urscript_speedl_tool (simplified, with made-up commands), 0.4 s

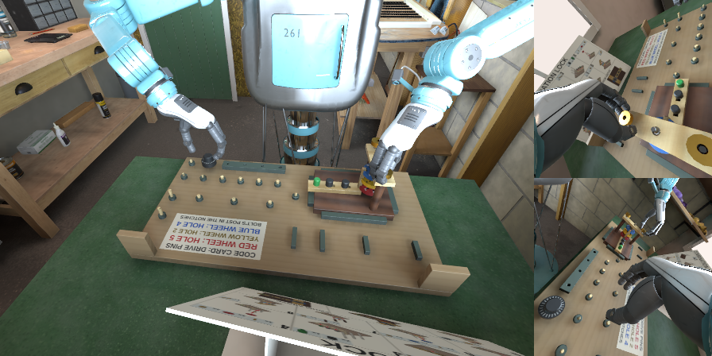R -157 365 515, 0 100 0, 95 0 -31, 52, tips 15 13 124, 24 80 125, 7 80 125. L 232 358 416, 1 100 1, 71 -1 70, 30, tips 15 -24 124, 24 -69 126, 6 -69 125. Base. Camera 1306, -2 66 75, 100 3 0

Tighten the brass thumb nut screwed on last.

right: speedl(in_tool([0.000, 0.000, 0.000, 0.00, 0.00, 0.00]), a=5)
right: rq_move(116)
right: set_thumb([0.000, 0.000, 0.000])
right: set_index([0.000, 0.000, 0.000])
right: set_middle([0.000, 0.000, 0.000])
left: speedl(in_tool([-0.001, -0.004, -0.002, 0.01, 0.00, -1.81]), a=5)
left: rq_move(176)
left: set_thumb([0.000, 0.000, 0.000])
left: set_index([0.000, 0.000, 0.000])
left: set_middle([0.000, 0.000, 0.000])
set_base([0.000, 0.000, 0.000])
